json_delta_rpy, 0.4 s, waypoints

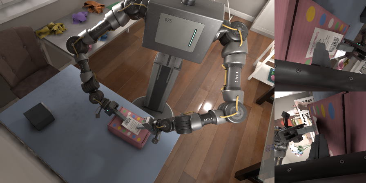R 468 -141 97, 18 92 -34, -7 -33 -94, 0. L 485 -42 95, -1 -71 -70, 0 -70 71, 0. Base. Camera 935 2 1016, -60 -12 -79, -32 94 10

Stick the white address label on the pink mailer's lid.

{"right": {"position": {"x": 0.2, "y": 0.0, "z": -0.1}, "rotation": {"roll": -0.1, "pitch": 0.0, "yaw": -0.1}}, "left": {"position": {"x": -0.4, "y": 1.2, "z": -8.2}, "rotation": {"roll": 0.0, "pitch": 0.0, "yaw": 0.1}}}
